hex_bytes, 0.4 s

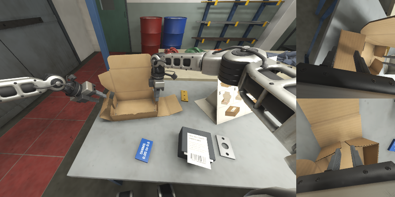R 47 393 419, -1 99 -17, 14 -17 -98, 27. L -262 375 391, 40 81 43, 86 -50 12, 46. Base. Head -8 44. Camera 476, 0 69 72, 100 0 0

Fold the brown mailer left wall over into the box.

7F48F978B5B180580E3B8800800800800800800953800800800800800
